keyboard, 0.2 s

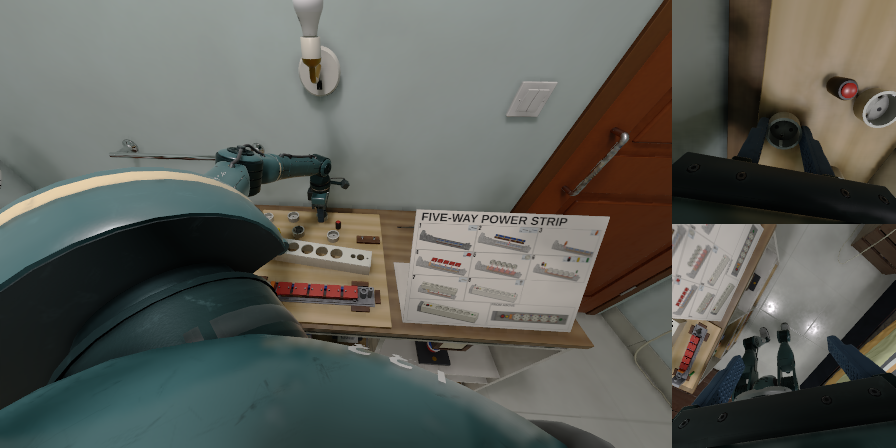R 381 164 4, 0 100 0, 68 0 -73, 110. L -52 572 629, 0 100 0, -11 0 -99, 41. Base. Head 47 45. Camera 601, 0 70 71, 100 0 0

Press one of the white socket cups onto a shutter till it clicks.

L> d1 r16 s5 x10
